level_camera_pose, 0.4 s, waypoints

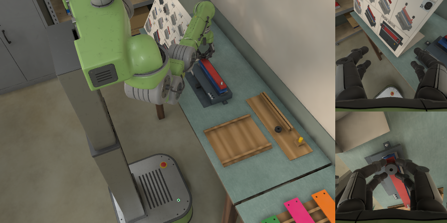R 96 1040 1176, 0 100 0, 100 0 3, 18, tips 18 -17 147, 18 17 147, -18 17 147, -18 -17 147. L -127 1044 1160, 25 62 75, 95 0 -32, 101, tips 18 59 146, 18 -58 147, -18 -58 146, -18 59 147. Base. Camera 1999, -6 78 62, 100 8 0
R524760544500600500600500503018t500500500i500500500m500500500r500500500 L468761540525562575595500468101t500500500i500500500m500500500r500500500 B500500500

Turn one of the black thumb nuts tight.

R524760544500600500600500502014t500503500i500497500m500497500r500503500 L468761540526561575595500468101
